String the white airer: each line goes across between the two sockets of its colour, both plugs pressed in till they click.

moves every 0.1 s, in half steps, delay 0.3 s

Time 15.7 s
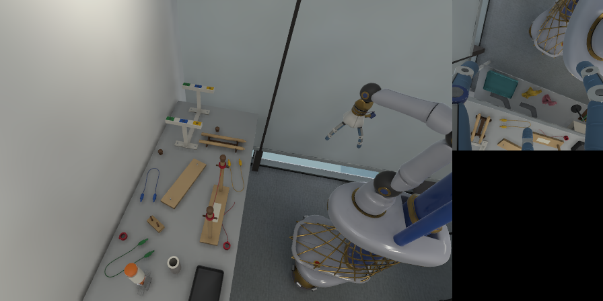C551 R650710447500600500470500405142t500418647i571541647m429541647e694634380

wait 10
B502501500
B506505501
B512510502
B518515503
B523520504
B528525506
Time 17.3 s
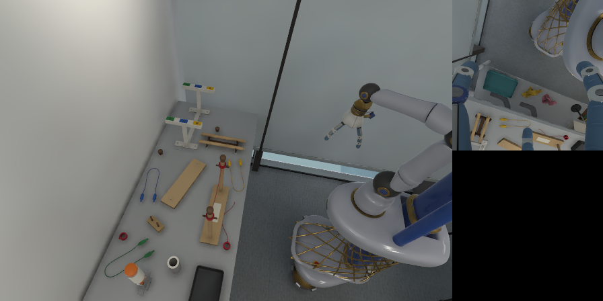C551 R648710446500600500470500405142t500418647i571541647m429541647e693634380

B533528506
B538531507
B541535507
B544538508
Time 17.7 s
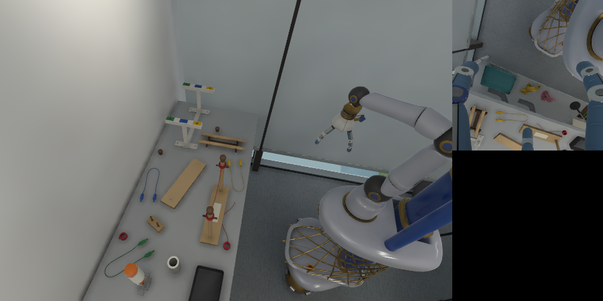C551 R634710439500600500471500404142t500418647i571541647m429541647e681634374

B547540508
B548540509
B548541509
B548542509
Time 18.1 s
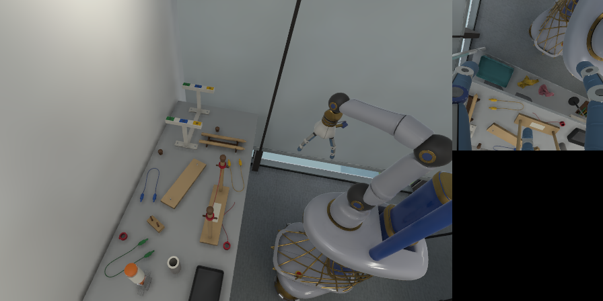C551 R610710428500600500473500404142t500418647i571541647m429541647e660634365

B549542509
B547539508
B545538508
B542536508
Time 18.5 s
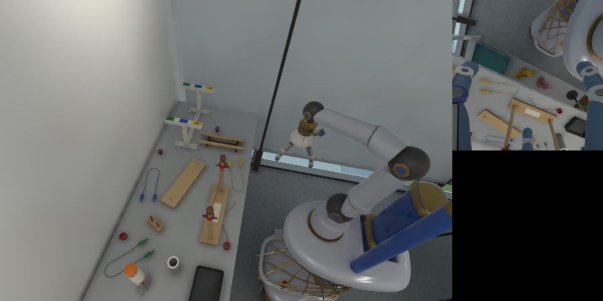C551 R583710414500600500476500403142t500418647i571541647m429541647e635634352

B539534507
B535530506
B531525505
B526521505
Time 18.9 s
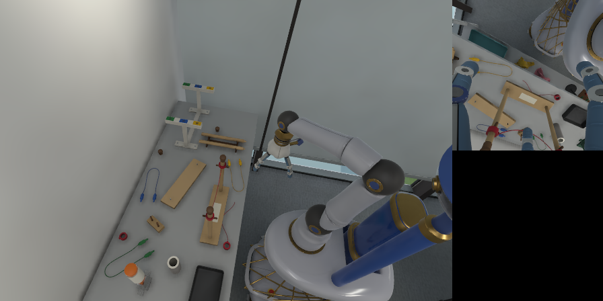C551 R559710401500600500479500402142t500418647i571541647m429541647e611634340

B520517504
B515513503
B509508501
hold
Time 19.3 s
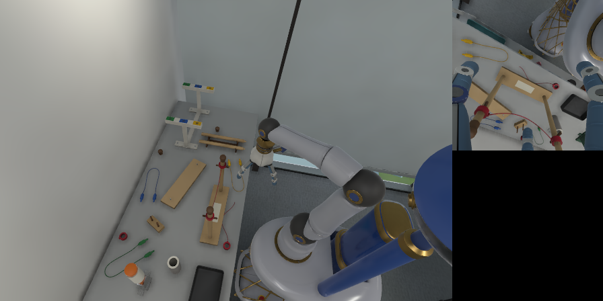C551 R543710393500600500480500402142t500418647i571541647m429541647e595634332

hold
hold
hold
R495502498
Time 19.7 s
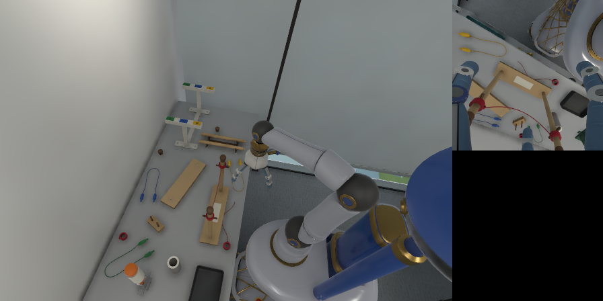C551 R539710390500600500480500402142t500418647i571541647m429541647e590634329

R483508493500504500500t500506500i495497500m505497500
R463516489499508498500t500512500i490494500m510494500
R440522487499518494500t500511500i490494500m510494500
R424522490501532493500t500509499i491495499m509495499
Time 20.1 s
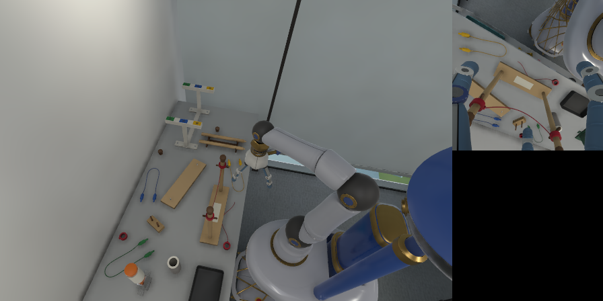C551 R538710390500600500480500402142t500418647i571541647m429541647e590634329

R419520493503540492500t500506500i491495500m509495500
R421516494502542490500t500505500i490495500m510495500
R422514496502544490500t500506500i490494500m510494500
R422514496505544491500t500507500i490494500m510494500
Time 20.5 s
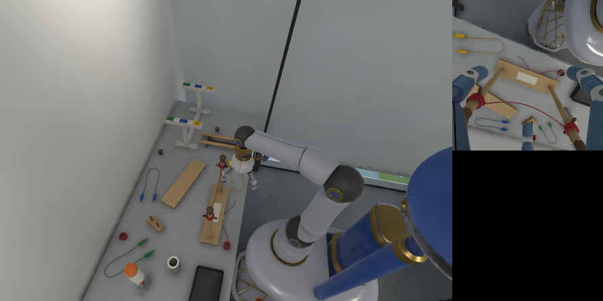C551 R525715388505600500462501407118t500432647i558533647m442533647e582633334

R420516492505544493500t500508500i490494500m510494500
R418518487505546493500t500508500i490494499m510494499
R415522481506546495500t500508500i490494495m510494495
R412526479507546496500t500508500i490494491m510494491
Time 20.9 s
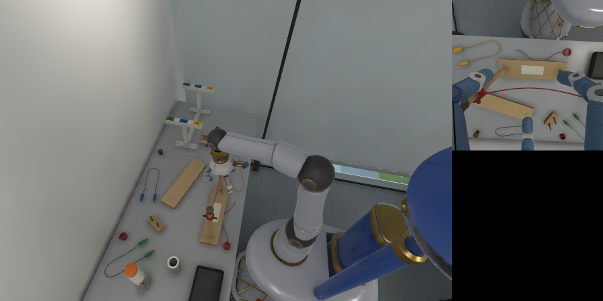C551 R507718387513599499435508425095t500440647i546527647m454527647e566635342

R411530472507546496500t500508500i489494487m511494487
R411536468507546496500t500511496i496498494m504498494
R412540465506548499500t500512492i497498495m503498495
R415544463503550501500t500512489i498499498m502499498
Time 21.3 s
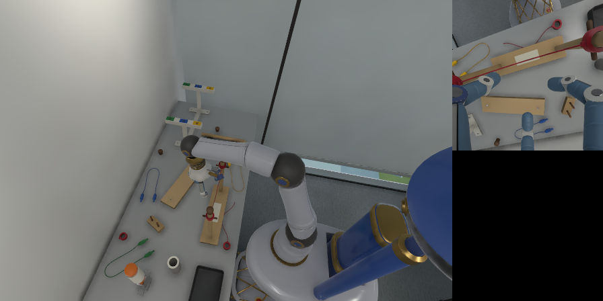C551 R488723383518598499413515453067t500450647i533519640m467519640e550640348

R420546463501552502500t500512491i497498498m503498498
R425548465498552501500t500514496i486492492m514492492
R431548464498552501500t500498500i499500499m501500499
R435550467496552502500t500497498
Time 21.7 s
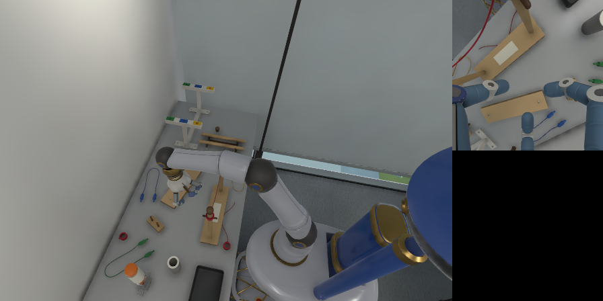C551 R469732375520598495403519488049t500465637i528516633m472516633e532649350

R438550464496552500500t500497497
R439554461496552500500
R438558455497550499500
R440560449499548498500
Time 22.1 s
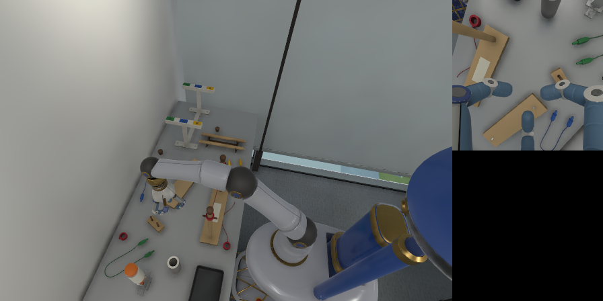C551 R454743367517598487406520526043t500469634i524514632m476514632e519660350

R441562442503542501500
R444560436507534501500
R449560432512528501500
R451564432512522503500
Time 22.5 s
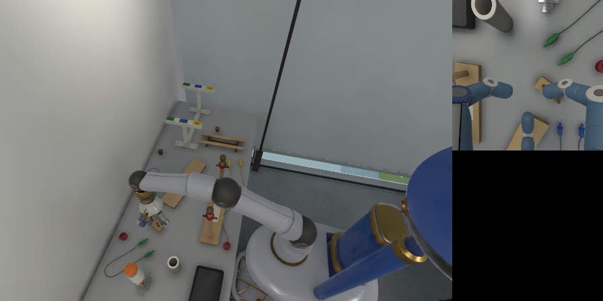C551 R440757356513597480422522559044t500470632i526515632m474515632e509674348

R460568437513516505500
R467570445513510505500
R479558466509506505500
R490542485
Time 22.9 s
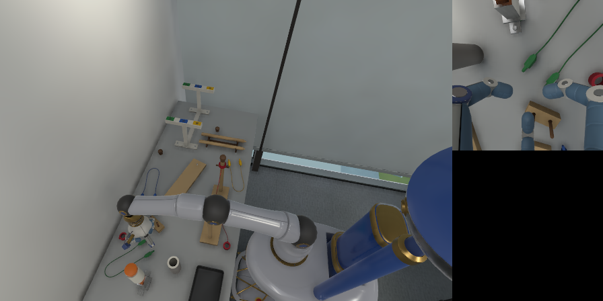C551 R429771341510599487435517574044t500470632i526516632m474515632e501686339

R497522495503500501500
hold
R498500501501500502500
hold
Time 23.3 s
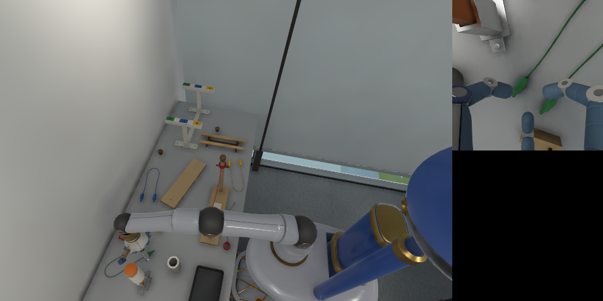C551 R425782335508599492438511578044t500470632i526516632m474515632e498696333

R501498502
hold
R502502499
R509518496
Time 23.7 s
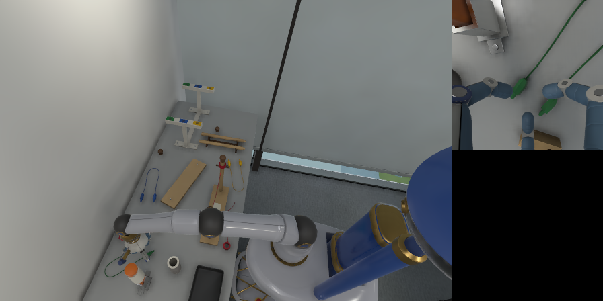C551 R424783335507599493438510578044t500470632i526516632m474515632e498697332

R513534491
R510536493
R503532496
R500524500
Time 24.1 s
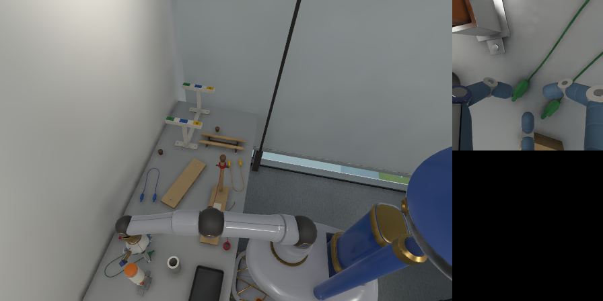C551 R426785334507599493438510578044t500470632i526516632m474515632e498696332

R500514500
R500506500
R500504500
hold
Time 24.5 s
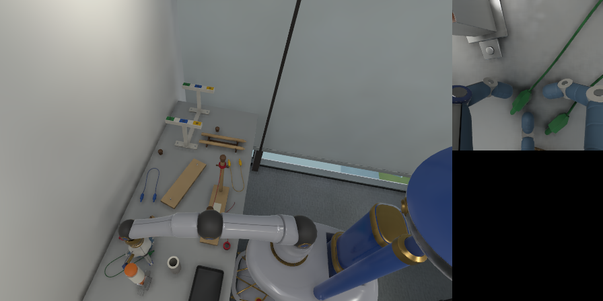C551 R426792333507599493438510578044t500470632i526516632m474515632e497698331

hold
Ri499499500m502499500
Rt500503500i497498500m504497500
hold
Rt500505500i497498500m504498500
Rt500505500i497498500m504498500
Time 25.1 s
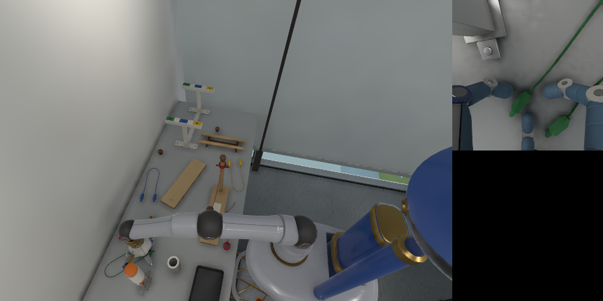C551 R426792333507599493438510578043t500470632i526515632m475515632e497699331

Ri497498501m504498501
Rt500503500i497498500m504498500
Rt500503500i496498500m504497500
Rt500503500i496498500m504497500
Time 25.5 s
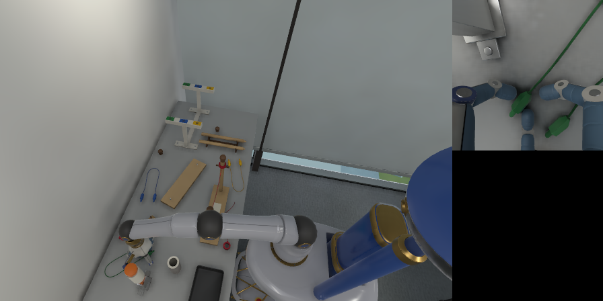C551 R426793333507599493438510578033t500476632i522513632m480512632e497699331

Rt500503500i496498500m504497500
Rt500504500i496498500m504498500
Rt500501500i496497500m504498500
Rt500498500m499500500
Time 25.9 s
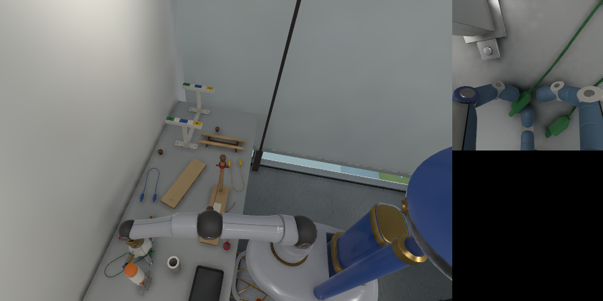C551 R426793333507599493438510578024t500479633i518510632m484509633e497699331

Ri496497501
Ri496498500m499500499
Ri496498500
Ri495497500
